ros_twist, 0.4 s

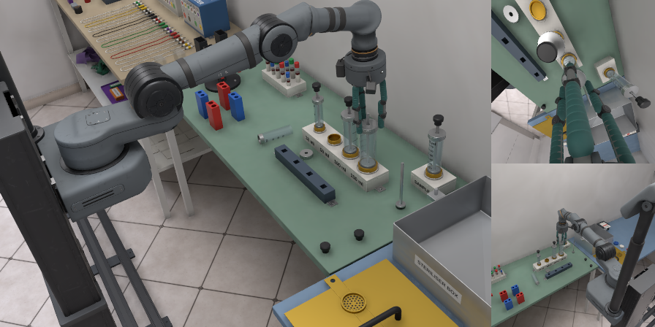R 743 -76 197, 3 -1 -100, 97 22 3, 52. Base. Camera -50 -1085 1069, 31 73 -60, 87 -48 -13

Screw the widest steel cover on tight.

twist: {linear: {x: -0.001, y: 0.000, z: 0.000}, angular: {x: 0.06, y: -0.01, z: -2.18}}
gripper: {position: 0.043}
cmd_vel: {linear: {x: 0.000, y: 0.000}, angular: {z: 0.000}}
